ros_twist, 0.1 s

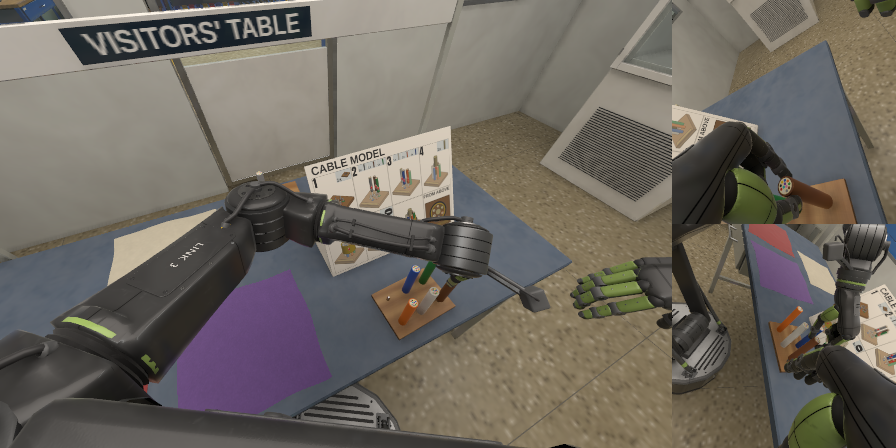R 280 -452 1001, 0 0 -100, 9 100 0, 96, tips 15 -12 123, 21 106 124, 4 106 125, -13 107 122, -28 104 102. L 369 -228 932, 0 1 -100, -76 65 1, 6, tips 15 -31 124, 16 -60 125, 7 -44 63, -10 -42 56, -22 -42 51. Base. Head 5 50. Camera 99 2 1405, 64 6 -77, 9 -100 0

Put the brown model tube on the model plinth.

right_twist: {linear: {x: 0.000, y: 0.000, z: 0.000}, angular: {x: 0.00, y: 0.00, z: 0.00}}
right_gripper: {position: 0.096}
right_thumb: {thumb_x: 0.000, thumb_y: 0.000, thumb_z: 0.000}
right_index: {index_x: 0.000, index_y: 0.000, index_z: 0.000}
right_middle: {middle_x: 0.000, middle_y: 0.000, middle_z: 0.000}
right_ring: {ring_x: 0.000, ring_y: 0.000, ring_z: 0.000}
right_little: {little_x: 0.000, little_y: 0.000, little_z: 0.000}
left_twist: {linear: {x: 0.003, y: 0.001, z: 0.129}, angular: {x: 0.00, y: 0.00, z: 0.00}}
left_gripper: {position: 0.000}
left_thumb: {thumb_x: 0.000, thumb_y: 0.000, thumb_z: 0.000}
left_index: {index_x: 0.000, index_y: 0.000, index_z: 0.000}
left_middle: {middle_x: 0.000, middle_y: 0.000, middle_z: 0.000}
left_ring: {ring_x: 0.000, ring_y: 0.000, ring_z: 0.000}
left_little: {little_x: 0.000, little_y: 0.000, little_z: 0.000}
cmd_vel: {linear: {x: 0.000, y: 0.000}, angular: {z: 0.00}}
head: {pan: 0.00, tilt: 0.00}
